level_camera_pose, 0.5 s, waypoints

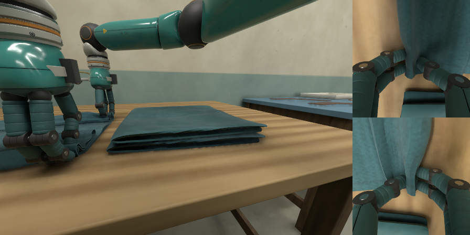R -237 97 394, 2 100 -5, -25 5 97, 11, tips 0 -14 146, 12 14 147, -12 15 147. L -182 97 175, -2 100 5, -25 -6 97, 13, tips 0 16 146, 12 -14 147, -12 -14 147. Base. Head -34 15. Camera 116, 0 26 97, 100 0 0
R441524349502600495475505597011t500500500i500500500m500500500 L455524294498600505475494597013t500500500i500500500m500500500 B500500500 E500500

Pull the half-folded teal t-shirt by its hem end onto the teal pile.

R441525348502600495475505597000t500502499i500490499m500491499 L454525295498600505475495597000t500498499i500511499m500510499 E501500
